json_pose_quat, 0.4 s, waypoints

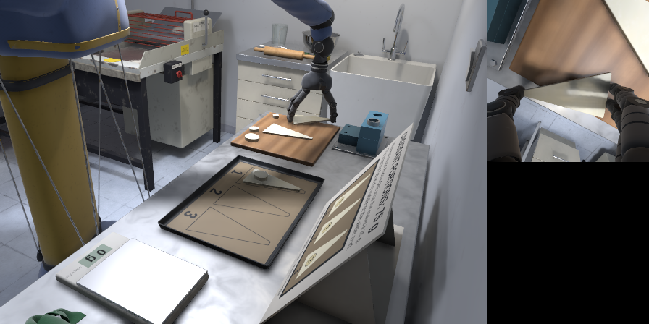R 862 191 38, -2 -1 -100, -97 -22 3, 145, tips 0 -86 177, 15 82 181, -15 81 179. Camera 839 -1181 549, -15 87 -47, 98 19 4
{"arm": {"position": [0.862, 0.191, 0.038], "rotation": [0.012, 0.782, -0.623, -0.006], "gripper": 0.145, "thumb": [0.000, -0.086, 0.177], "index": [0.015, 0.082, 0.181], "middle": [-0.015, 0.081, 0.179]}}

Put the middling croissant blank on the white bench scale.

{"arm": {"position": [0.862, 0.190, 0.052], "rotation": [0.009, 0.782, -0.623, -0.005], "gripper": 0.127, "thumb": [0.000, -0.077, 0.179], "index": [0.015, 0.079, 0.181], "middle": [-0.015, 0.070, 0.181]}}
